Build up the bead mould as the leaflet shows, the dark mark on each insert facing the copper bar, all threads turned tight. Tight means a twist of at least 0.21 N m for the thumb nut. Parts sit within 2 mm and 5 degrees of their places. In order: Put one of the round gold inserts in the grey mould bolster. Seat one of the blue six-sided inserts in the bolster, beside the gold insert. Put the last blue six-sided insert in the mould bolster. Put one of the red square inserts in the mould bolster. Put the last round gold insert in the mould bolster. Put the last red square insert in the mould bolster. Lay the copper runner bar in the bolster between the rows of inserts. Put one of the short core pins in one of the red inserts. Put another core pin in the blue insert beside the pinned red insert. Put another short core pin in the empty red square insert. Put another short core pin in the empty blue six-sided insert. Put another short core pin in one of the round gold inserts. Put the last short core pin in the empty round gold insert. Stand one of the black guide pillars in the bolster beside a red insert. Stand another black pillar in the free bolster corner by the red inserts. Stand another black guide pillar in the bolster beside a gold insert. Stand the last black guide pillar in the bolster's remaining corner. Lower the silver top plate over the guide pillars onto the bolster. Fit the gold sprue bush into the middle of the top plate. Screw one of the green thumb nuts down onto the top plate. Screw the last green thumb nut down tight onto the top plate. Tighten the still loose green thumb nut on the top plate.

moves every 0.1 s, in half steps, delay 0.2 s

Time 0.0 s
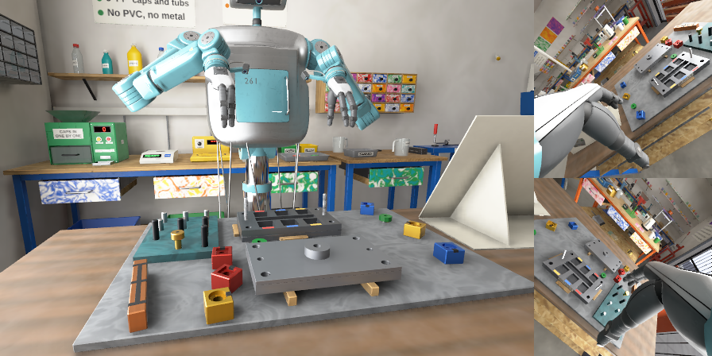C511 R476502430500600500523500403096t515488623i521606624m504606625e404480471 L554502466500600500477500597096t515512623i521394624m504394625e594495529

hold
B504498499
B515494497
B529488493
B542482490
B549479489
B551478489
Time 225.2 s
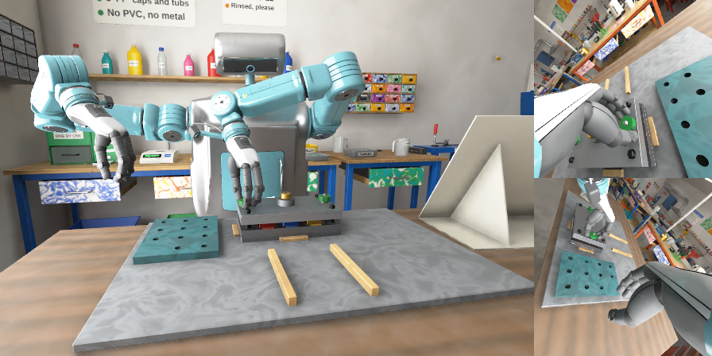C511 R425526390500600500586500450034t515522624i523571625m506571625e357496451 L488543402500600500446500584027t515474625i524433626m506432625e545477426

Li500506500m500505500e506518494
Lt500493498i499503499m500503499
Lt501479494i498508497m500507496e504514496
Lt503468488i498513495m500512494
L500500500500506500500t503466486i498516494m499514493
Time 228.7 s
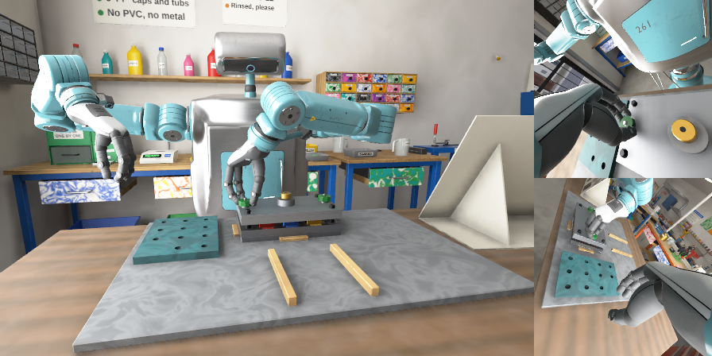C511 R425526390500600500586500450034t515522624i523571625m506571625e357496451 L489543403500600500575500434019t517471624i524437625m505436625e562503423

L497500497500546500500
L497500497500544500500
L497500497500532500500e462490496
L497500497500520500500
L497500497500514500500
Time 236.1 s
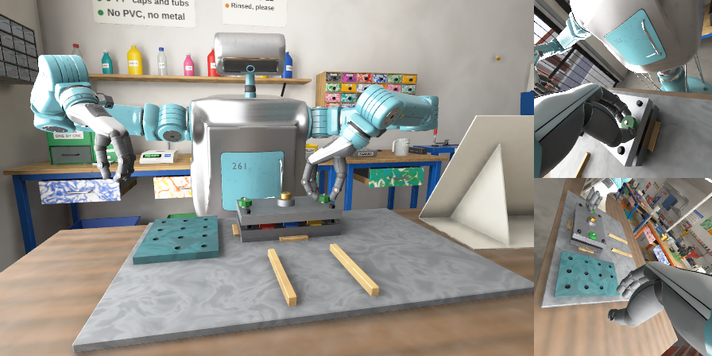C511 R425526390500600500586500450034t515522624i523571625m506571625e357496451 L534543410500600501584501446020t516472624i525436626m507437625e601497445

L500500500499574499500e449486458
L500500500500574500500t500476492i497517495m499511496
L501500499500574500500t501472490i497519494m499513495
L501500499500574500500t501469488i496520493m499514494e453486470
L501500499499574499500e455462477
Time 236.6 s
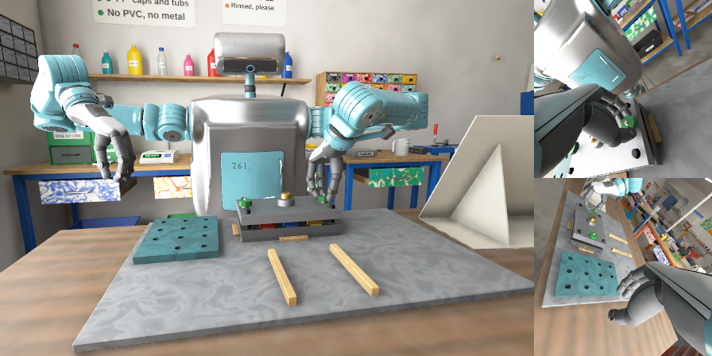C511 R425526390500600500586500450034t515522624i523571625m506571625e357496451 L534543410500600501532501405020t516471624i525436626m506437625e588496434

L501500499499574499500t501470488e450444482
L500500497500576500500i497521492e452440489
L500500497499570501500e455444492
L500500497499558501500e467460496
L500500497497546500500
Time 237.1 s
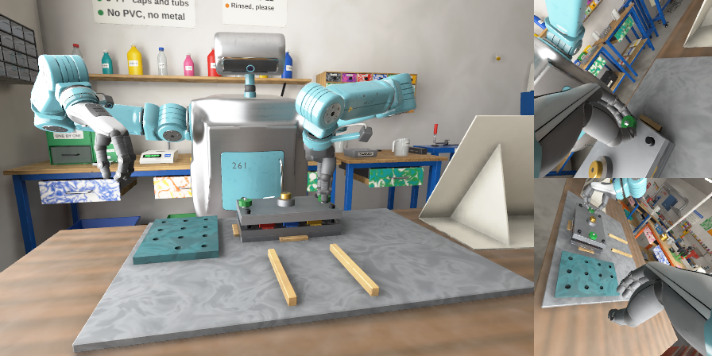C511 R425526390500600500586500450034t515522624i523571625m506571625e357496451 L534543410500600501467501405020t516471624i523435626m505437625e576484430

L500500497497540500500e487488499
L500500497499532499500e487488499
hold
L501500496499506501500t499470488
hold
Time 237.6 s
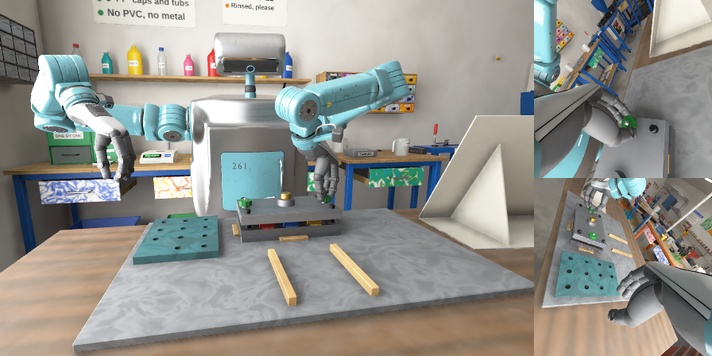C511 R425526390500600500586500450034t515522624i523571625m506571625e357496451 L534543410501600501440501420020t517471624i523435626m505437625e572480429

hold
L500500497497512500500
L500500497497526500500e496492501
L500500497499532501500
L500500497499534501500
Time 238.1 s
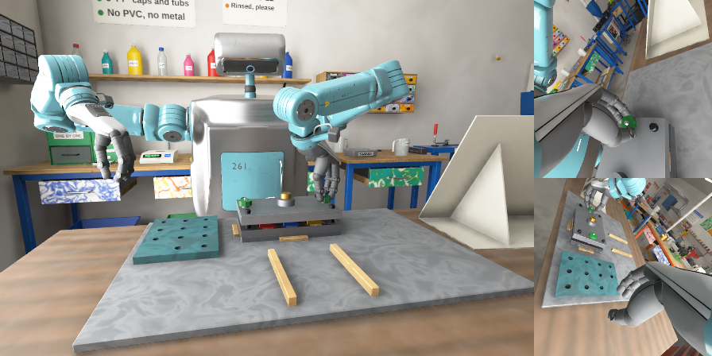C511 R425526390500600500586500450034t515522624i523571625m506571625e357496451 L534543410500600501432501426020t516471624i524435626m505437625e571480430

Re500502500 L500500497499534501500e492482503
L500500497497534500500e487468507
L500500497497534500500
L501500496499532501500t496470488e508514497
L500500494499520501500
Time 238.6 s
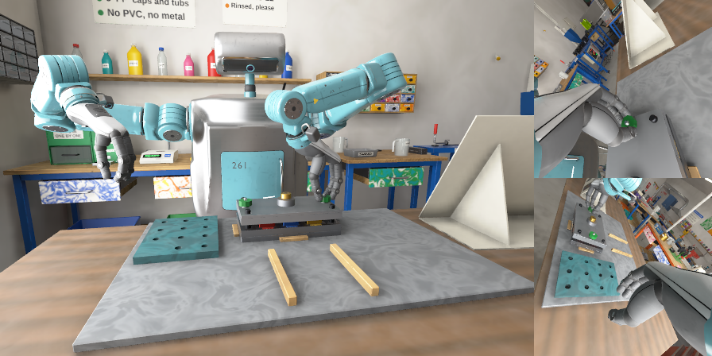C511 R425526390500600500586500450034t515522624i523571625m506571625e357495451 L534543411500600501414501449019t519471624i524435626m505438625e569476430

Le506516497
L501502499500496500500t492471488e500496500
L501502499e497492503
hold
R500502500 Lt491471488
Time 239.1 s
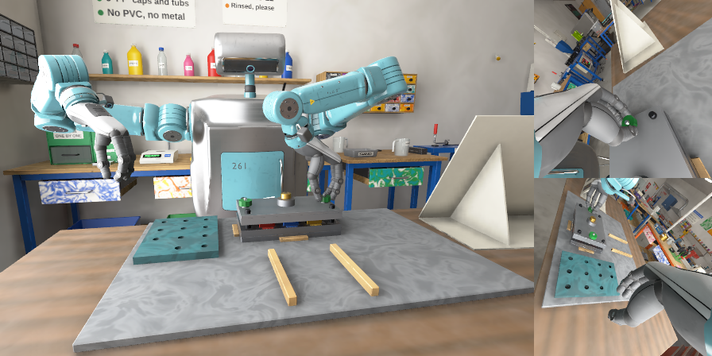C511 R425526390500600500586500450034t515522624i523571625m506571625e357496451 L534543411500600502411501454019t520471624i524436626m504439625e570478430

hold
Lt494483494i498512496m501507497
Lt500498500i500501500m500501500
L501500499499500501500t500501500i500499500m500499500
Lt500501500i500499500m500498500
Lt499501500i500498500m500497500
L500502500500502500500t499502500i500498500m500497500
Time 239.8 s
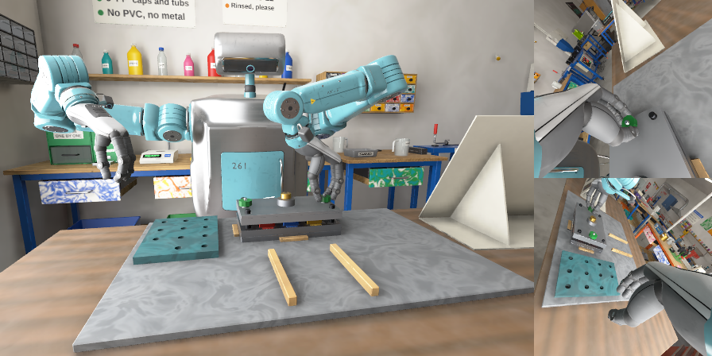C511 R425526390500600500586500450034t515522624i523571625m506571625e357496451 L534543411500600501411500454023t520473624i524433626m504437625e571478430

L500494500t498508500i500492499m501491500
L500478500t496512500i500489499m501484500
L503456500500498500500t496509500i500491499m502488500
L508434503499492499500i500496500m501494500
L521424504499480499500m501500500e511450528
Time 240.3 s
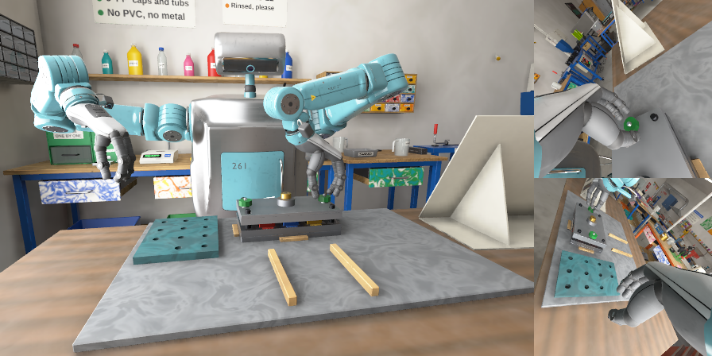C511 R425526390500600500586500450034t515522624i523571625m506571625e357496451 L534538411500600501411500454045t517483624i524423625m505423625e571476431

L540430506500466500500t499500500e518438541
L555446507500452500500e528450542
L565472508500442500500e541478535
L571490511501438499500e552500530
L572498510501436499500e555508530
